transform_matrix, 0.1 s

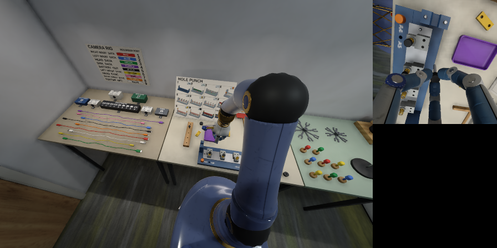R 439 59 141, 1 1 -100, 96 -27 1, 11, tips 0 -13 146, 12 7 146, -12 7 146. Base. Camera 14 165 790, 61 11 -79, 18 -98 0
matrix: 0.267 0.964 0.009 0.439 0.964 -0.267 0.006 0.059 0.008 0.007 -1.000 0.141; gripper: 0.011; thumb: 0.000 -0.013 0.146; index: 0.012 0.007 0.146; middle: -0.012 0.007 0.146
base: 0.000 0.000 0.000

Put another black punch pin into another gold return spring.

matrix: 0.284 0.959 0.001 0.411 0.959 -0.284 0.006 0.000 0.006 -0.001 -1.000 0.140; gripper: 0.000; thumb: 0.000 -0.005 0.142; index: 0.001 0.001 0.140; middle: -0.001 0.001 0.140
